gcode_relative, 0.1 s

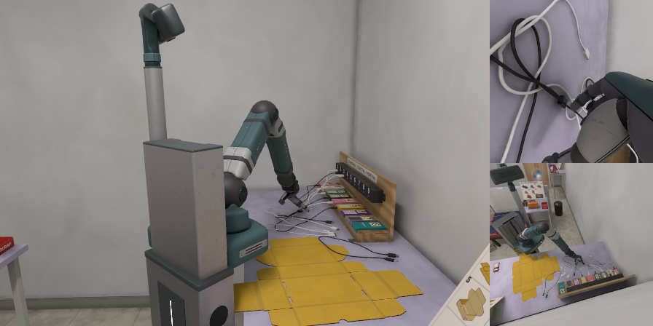R 669 170 46, 54 -38 -76, 48 87 -10, 49, tips 15 3 124, 16 90 125, 7 43 74. Base. Camera -574 -739 580, 68 71 -20, 72 -70 -3

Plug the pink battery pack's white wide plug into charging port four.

G91 G1 X-1.2 Y1.6 Z-5.6
